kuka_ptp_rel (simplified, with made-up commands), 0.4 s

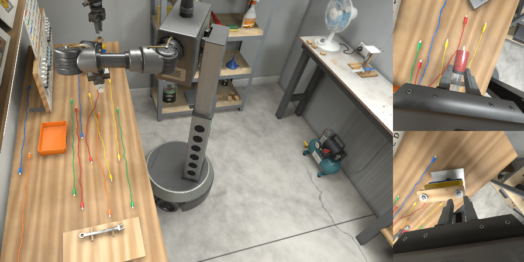R joints 109 17 -117 76 -74 22 152, 613 -198 1100, 0 0 -100, -7 -100 0, 24. L joints 96 33 -114 123 -52 -18 -60, 464 146 992, 20 -28 -94, -81 -58 0, 27. Torso joints 839. Base. Camera -222 1304 2050, 7 -68 -73, -97 -22 12

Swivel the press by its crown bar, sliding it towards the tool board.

R: PTP_REL {A1 0.22, A2 0.30, A3 0.21, A4 0.17, A5 -0.41, A6 -0.02, A7 4.13}
L: PTP_REL {A1 0.30, A2 -0.03, A3 0.08, A4 0.20, A5 -0.18, A6 0.17, A7 0.32}
L: GRIP(18.4)
SET_torso({t1 -2.0})
